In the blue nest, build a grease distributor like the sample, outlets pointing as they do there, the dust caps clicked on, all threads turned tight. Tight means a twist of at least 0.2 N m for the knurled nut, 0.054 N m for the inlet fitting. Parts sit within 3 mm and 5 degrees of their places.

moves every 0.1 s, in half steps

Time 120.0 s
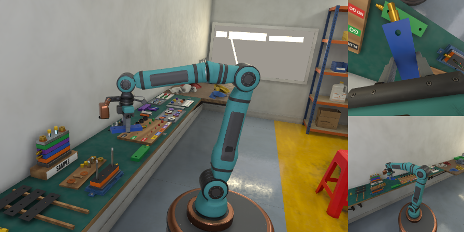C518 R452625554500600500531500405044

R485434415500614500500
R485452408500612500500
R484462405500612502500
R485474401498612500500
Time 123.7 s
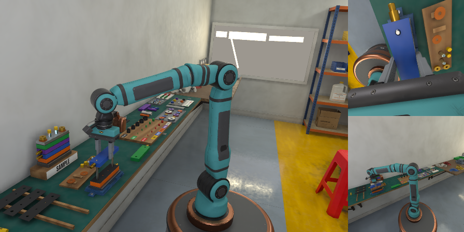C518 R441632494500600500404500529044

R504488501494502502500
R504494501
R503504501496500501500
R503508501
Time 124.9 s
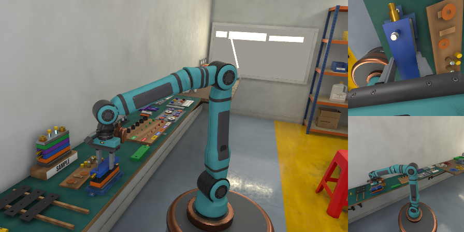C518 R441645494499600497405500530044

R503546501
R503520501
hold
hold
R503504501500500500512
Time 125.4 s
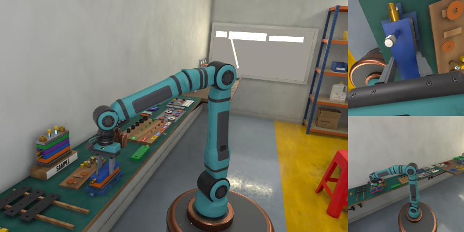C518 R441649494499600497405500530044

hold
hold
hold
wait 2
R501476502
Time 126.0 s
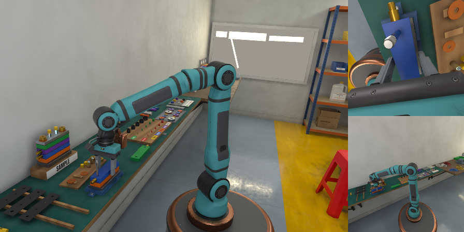C518 R441650494499600497405500530056

R501450497
R504418478
R501402451
R481412412504500499500
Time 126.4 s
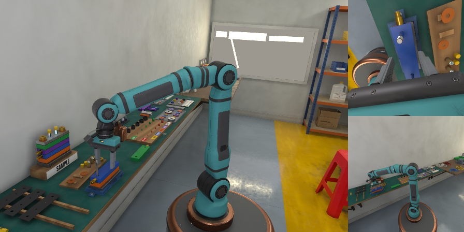C518 R442639491499600497405500530056

R453436385506500498500
R423468369
R405488371
R389506382
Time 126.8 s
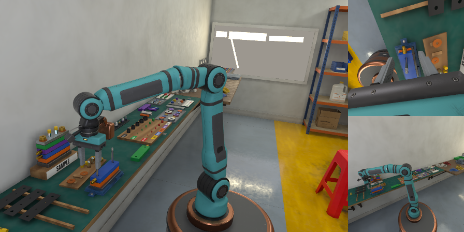C518 R431630470500600500405500530056

R379518393
R371534409
R369546422
R384562444
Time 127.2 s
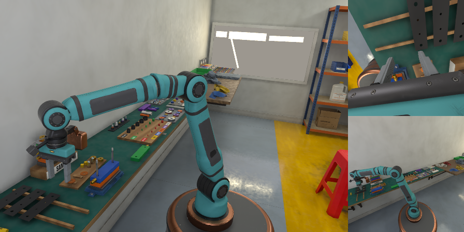C518 R409635452500600500405500530056

R407572464
R445568484
R475554493
R496532499
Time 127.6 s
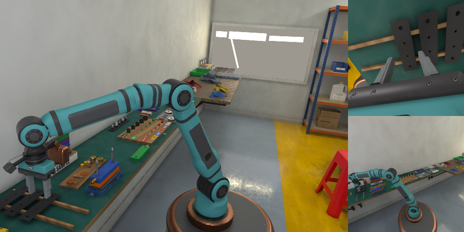C518 R396648447500600500405500530056

hold
R503500503500500500500
hold
hold
R501510502
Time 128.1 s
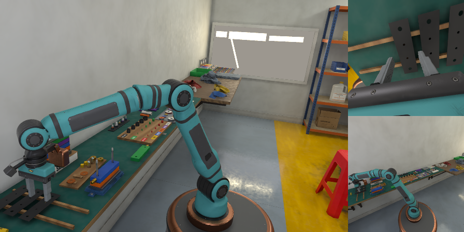C518 R396649447500600500405500530056

R501522502
R500536500
R502540499
R503534501
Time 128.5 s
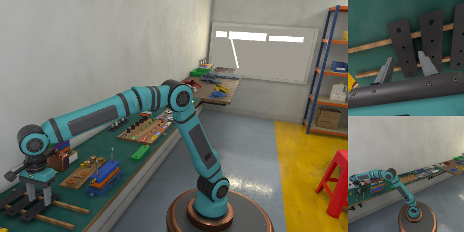C518 R396654447500600500405500530056

R503524501
hold
hold
hold
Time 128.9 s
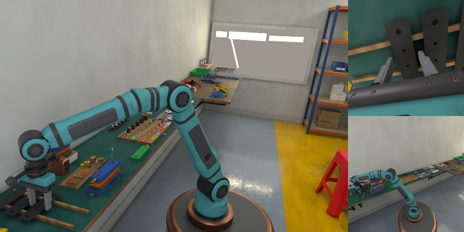C518 R396658447500600500405500530056

R501496502500500500483
hold
hold
hold
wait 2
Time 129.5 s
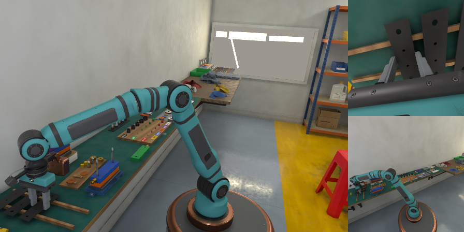C518 R396658447500600500405500530043

R503478501
R503454503
R512416511
R522388523
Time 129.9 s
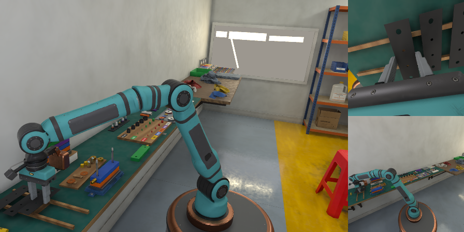C518 R397650448500600500405500530043

R544378547
R566384570
R585406591
R594422600
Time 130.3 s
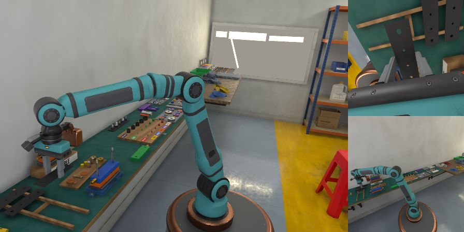C518 R408631460500600500405500530043

R601440607
R606452609
R609464613
R606472611
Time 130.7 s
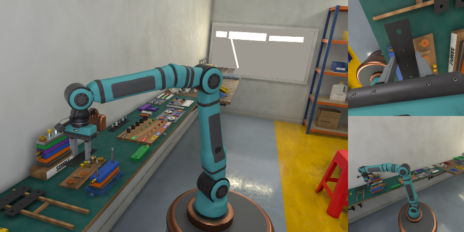C518 R426623479500600499405500530043

R597486602
R584496587
R559512561
R535520537
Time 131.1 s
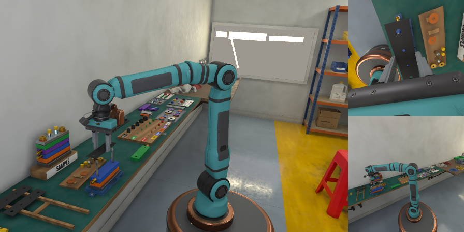C518 R440623493500600499405500530043

R516518516
hold
hold
hold
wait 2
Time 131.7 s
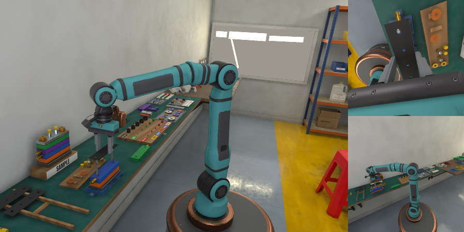C518 R441625494500600500405500530043

R503502501
R505508503
R505516503
R505520503
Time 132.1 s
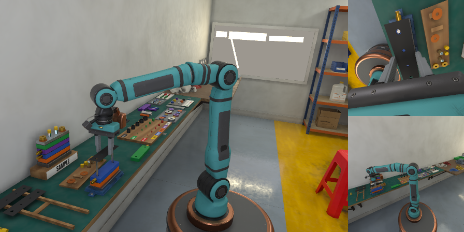C518 R441627494500600500405500530043

R503526501
R503530501
hold
R503510501
